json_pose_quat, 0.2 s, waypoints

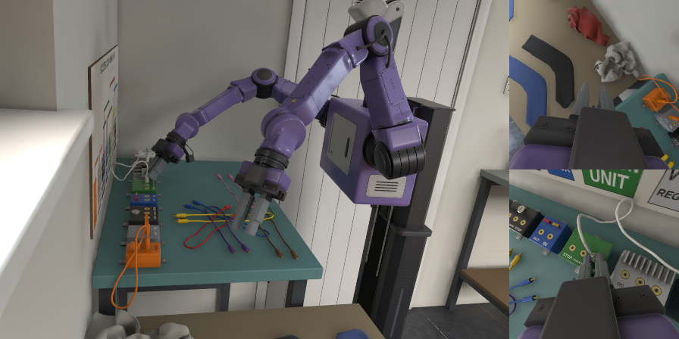R 693 -144 878, 52 46 -72, 67 -75 0, 10. L 466 445 993, 34 42 -84, 77 -64 -1, 20. Base. Camera 589 1173 1349, -17 -94 -31, -98 14 11
{"right": {"position": [0.693, -0.144, 0.878], "rotation": [0.134, -0.865, -0.331, -0.352], "gripper": 0.010}, "left": {"position": [0.466, 0.445, 0.993], "rotation": [0.123, -0.869, -0.406, -0.255], "gripper": 0.020}, "base": [0.000, 0.000, 0.000]}

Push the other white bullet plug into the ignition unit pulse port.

{"right": {"position": [0.693, -0.144, 0.877], "rotation": [0.133, -0.865, -0.331, -0.353], "gripper": 0.020}, "left": {"position": [0.466, 0.446, 0.993], "rotation": [0.124, -0.869, -0.404, -0.257]}, "base": [0.000, 0.000, 0.001]}
